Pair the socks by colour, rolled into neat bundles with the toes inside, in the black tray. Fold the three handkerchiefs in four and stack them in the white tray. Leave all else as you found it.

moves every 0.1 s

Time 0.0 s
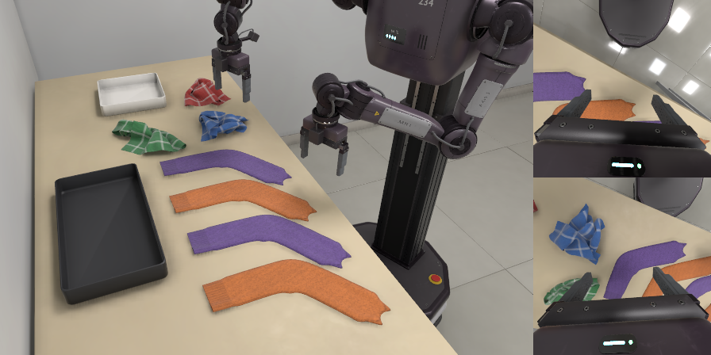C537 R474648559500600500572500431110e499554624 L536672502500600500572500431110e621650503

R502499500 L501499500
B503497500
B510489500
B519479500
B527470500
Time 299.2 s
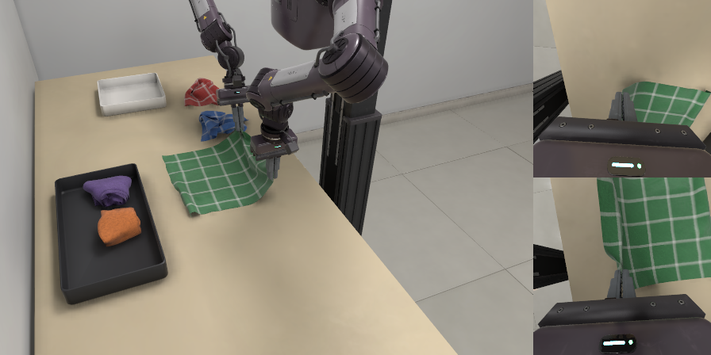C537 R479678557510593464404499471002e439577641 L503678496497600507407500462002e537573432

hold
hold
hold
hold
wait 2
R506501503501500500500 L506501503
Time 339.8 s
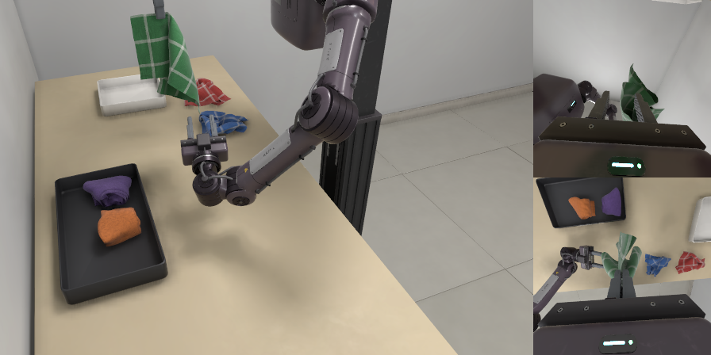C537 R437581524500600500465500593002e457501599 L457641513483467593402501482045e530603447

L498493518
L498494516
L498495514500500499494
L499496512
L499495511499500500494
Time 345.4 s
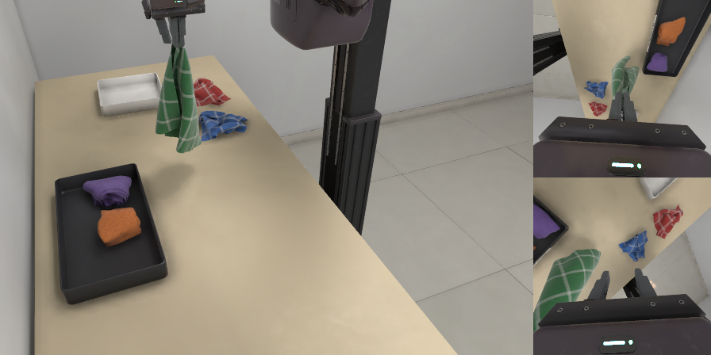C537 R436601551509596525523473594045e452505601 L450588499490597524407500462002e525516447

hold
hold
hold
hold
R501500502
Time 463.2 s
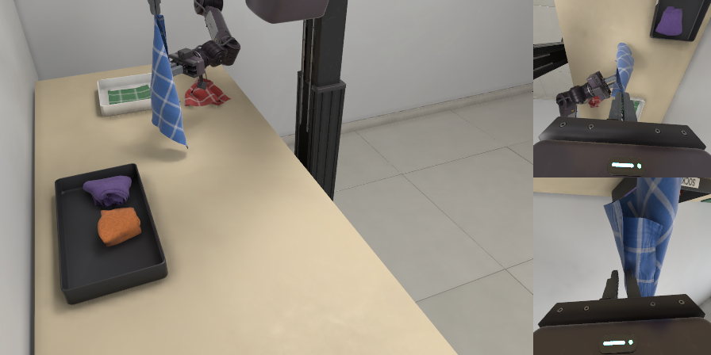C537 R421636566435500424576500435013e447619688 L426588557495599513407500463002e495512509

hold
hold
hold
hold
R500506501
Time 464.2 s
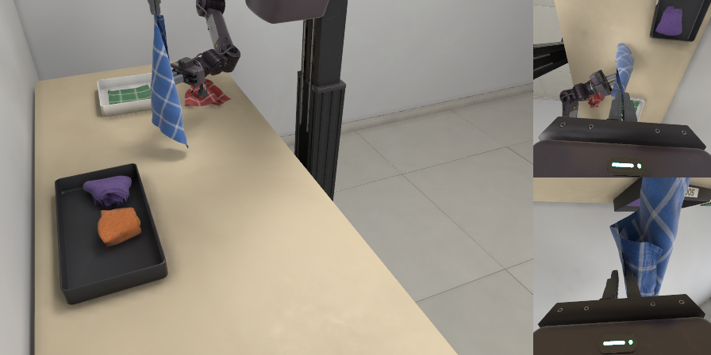C537 R420645567435500424576500435013e449620688 L426588557495599513407500463002e495512509

R501516502e500502496
R500516502
R500516502
R500516502
R501509502
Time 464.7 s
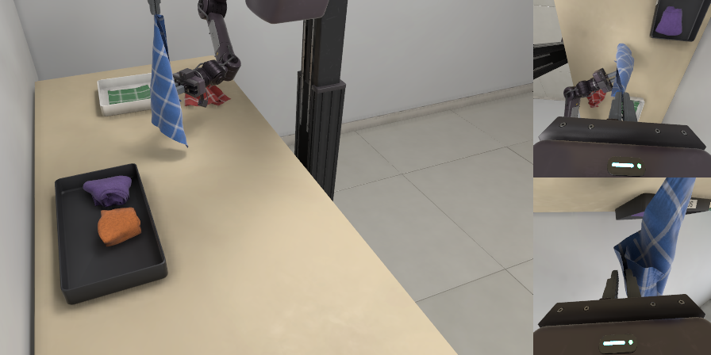C537 R419654568435500424576500435013e450622686 L426588557495599513407500463002e495513509

R501502501
hold
hold
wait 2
R502503500502500498500
R502507500504500497500
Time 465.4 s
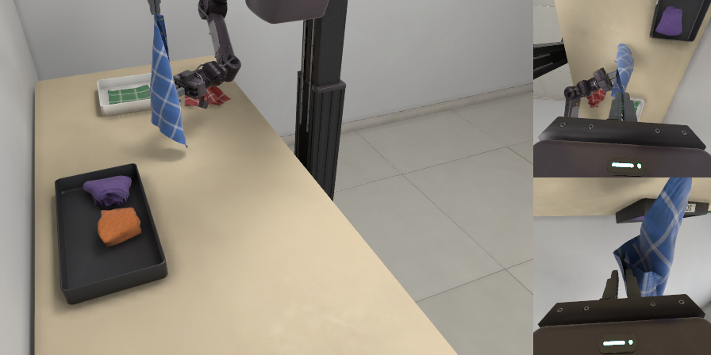C537 R420656567435503424576500435013e450622686 L426588557495599513407500463002e495513509

R502508500505500496500
R502508500505500496500
R501504500
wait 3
R501500501500500500496
hold
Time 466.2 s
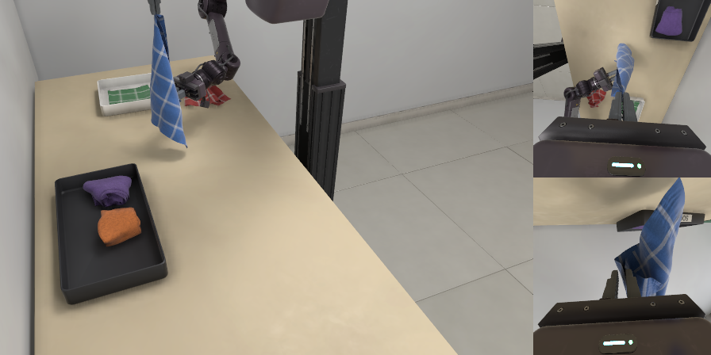C537 R420658567436510424576500435013e450622687 L426588557495599513407500463002e495513509

hold
R501499500
hold
hold
R501499500500500500497
hold
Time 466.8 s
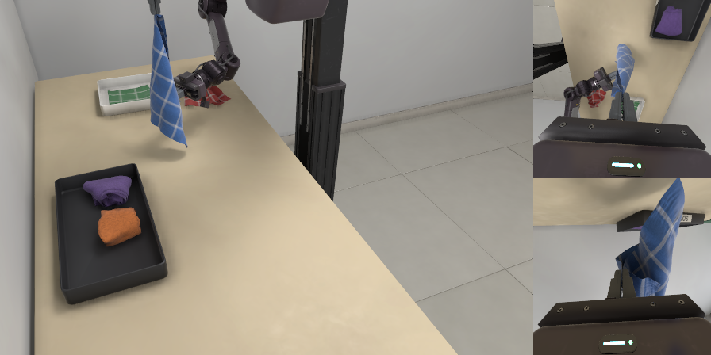C537 R420658567436510424576500435002e450622686 L426588557495599513407500463002e495513509

R501499501500500500497
hold
hold
R501500500500500500504
hold
hold
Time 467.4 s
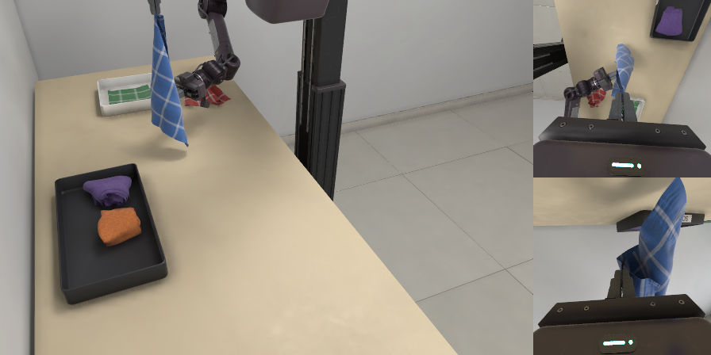C537 R420659567436510424576500435002e450622687 L426588557495599513407500463002e495513509

hold
R501499501
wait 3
R497495504504497499500 L502500495
R494490509509495498500 L503500491
R493488511511494499500 L502499489
R494489510511493499500 L502499489
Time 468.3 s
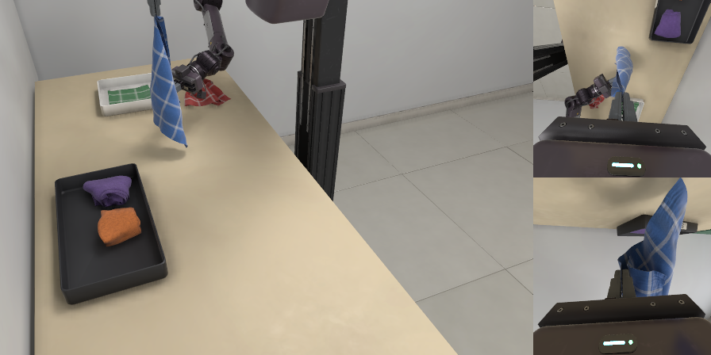C537 R418655570441519422580505440002e445616693 L427588553495599513407500463002e497513508

R494489509510493498500 L502500490
R494489509510493498500e482473517 L502500490
R495489509510493498500 L502500489
R495489509511493498500 L502500489
R494489509511494499500 L502501490
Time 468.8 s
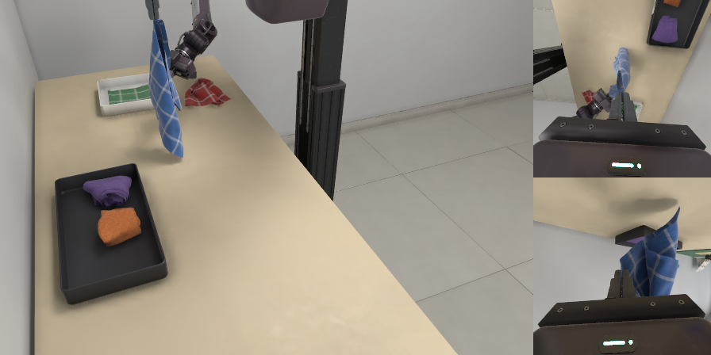C537 R414649575452537421587513453002e437601703 L427589547495599513407500463002e499514506

R494489509510494499500 L502502490
R495489508510493498500 L502503490
R495489508511493498500 L502503491
R495489508511493498500 L501503491e502499499
R495489508511493498500 L501503491
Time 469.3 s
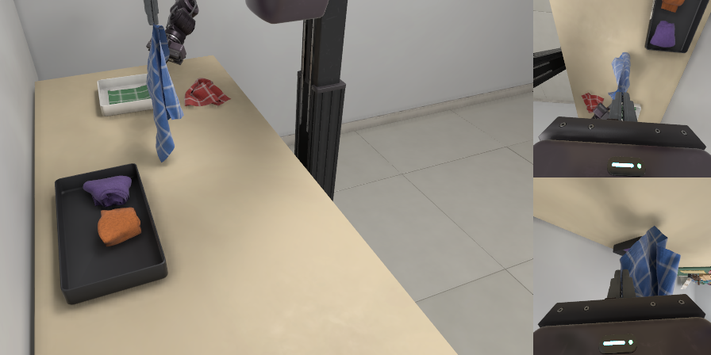C537 R410644580463554425593519467002e432589709 L427590542495599513407500463002e501515504

R496489508511493498500 L501504491
R496490508511494498500 L502506491
R495490507511494498500 L502506491
R496490506511493498500 L501506492
R496490506511493498500 L500507493
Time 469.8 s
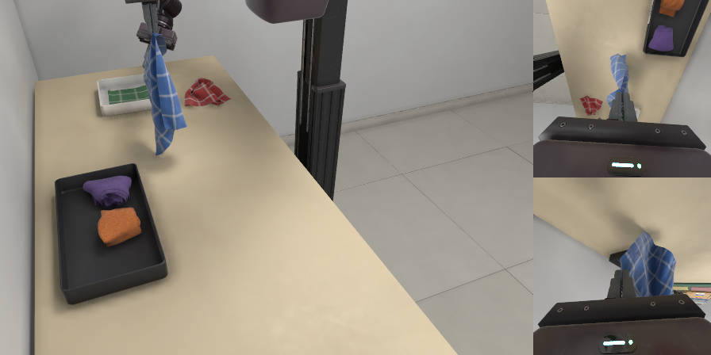C537 R407638584474570433596520483002e427581707 L427594537495599513407500463002e502516502

R496490507511493498500 L501508493
R496490507511494498500 L501508493
R496490506511494499500 L501508493
R496489505511493499500 L501509493
R496490505511493498500 L500510494
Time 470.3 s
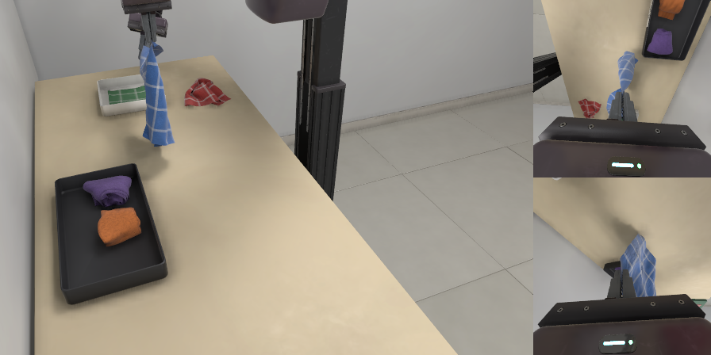C537 R404633587482581445598520497002e420575699 L427598533495599513407500463002e502519501

R496490505511494498500 L500510494
R496490505510494498500 L500511494
R497490504510493498500e488483478 L500511495
R498490504511493498500e488479476 L500511496
R497489504511494499500e490477478 L500511496
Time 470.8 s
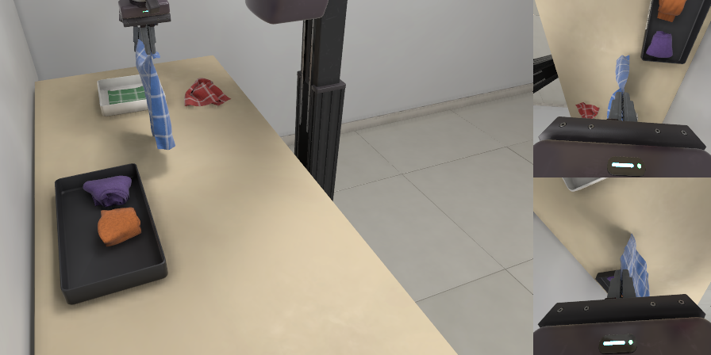C537 R401628589492592461598514514002e414567688 L426605530495599513407500463002e501522499

R497490503510494499500e491475477 L499512495
R497490504511494498500e493474476 L499513495
R497490504511493498500e494475476 L499513496
R497490503510493498500e496475476 L500513497
R497490503510494499500e498474474 L499513497e494510498
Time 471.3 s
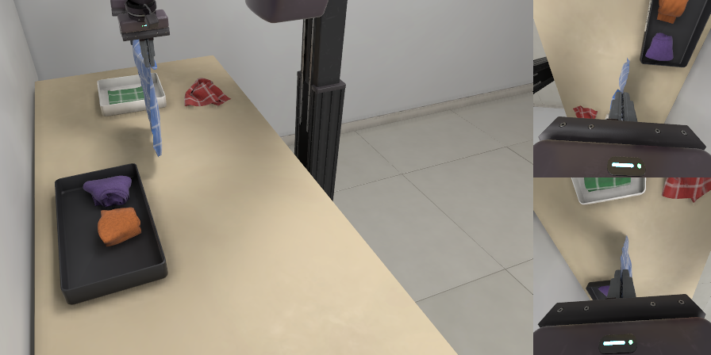C537 R399622591499598481595506529002e411553676 L425613527495599513407500463002e499524498

R498490503511494499500e500472472 L499514497e494515496
R498491503510494498500e502473473 L499513497
R498494502506496499500e502483483 L500507498
Re501494493 L501502500
hold
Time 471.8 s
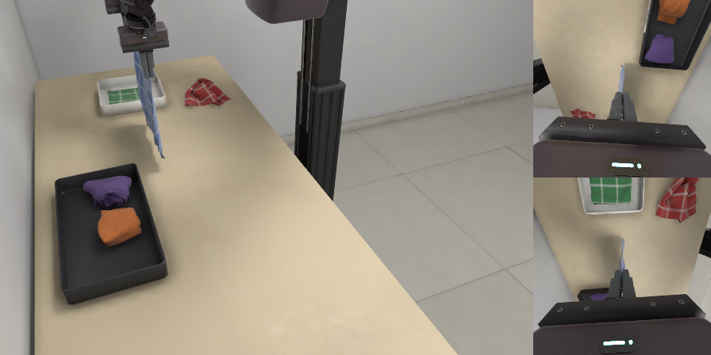C537 R397618592502600495593500537002e411542667 L424618525495599513407500463002e498529497

hold
R501499502
hold
hold
L501499502
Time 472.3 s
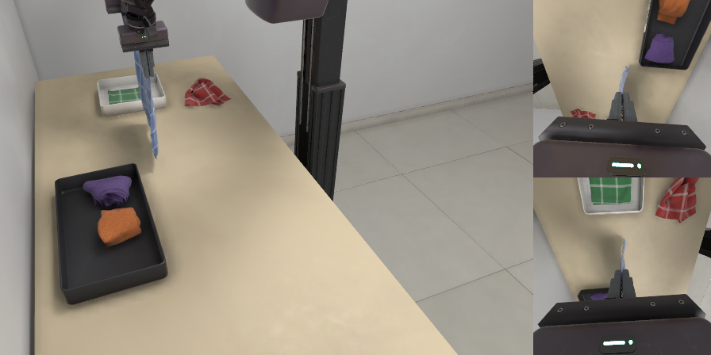C537 R397618592502600495593500537002e411542667 L424618525495599513407500463002e498529497

hold
L501499502
hold
hold
hold
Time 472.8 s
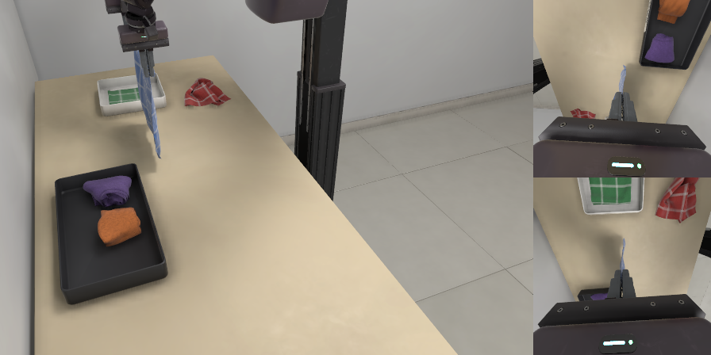C537 R397618592502600495593500537002e411542667 L424618526495599513407500463002e498529497

hold
hold
hold
hold
hold
hold
